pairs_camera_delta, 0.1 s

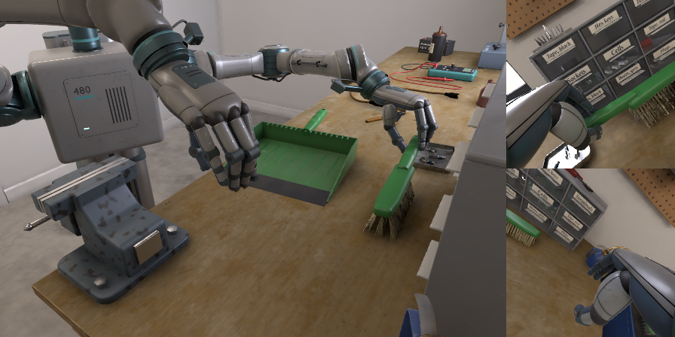R -34 -2 449, 10 89 45, 78 21 -59, 58, tips 15 11 122, 21 84 123, 4 84 123, -12 85 119, -28 86 105. L 319 -46 717, 22 97 8, -68 9 73, 19, tips 15 -29 122, 21 -65 122, 4 -61 123, -13 -59 120, -27 -63 108. Camera 395, -3 -87 -50

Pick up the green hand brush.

R: position x=+0 y=+0 z=+0 grip=+1 thumb thumb_x=+1 thumb_y=-1 thumb_z=+0 index index_x=+0 index_y=+0 index_z=+0 middle middle_x=+0 middle_y=+0 middle_z=+0 ring ring_x=+0 ring_y=+0 ring_z=+0 little little_x=+0 little_y=+0 little_z=+0 | L: position x=-1 y=+0 z=-1 rotation rx=-0.1 ry=-0.1 rz=+0.0 grip=-15 thumb thumb_x=+2 thumb_y=-22 thumb_z=-8 index index_x=+0 index_y=+9 index_z=-2 middle middle_x=+0 middle_y=+7 middle_z=-3 ring ring_x=+1 ring_y=+5 ring_z=-2 little little_x=+0 little_y=+0 little_z=+0
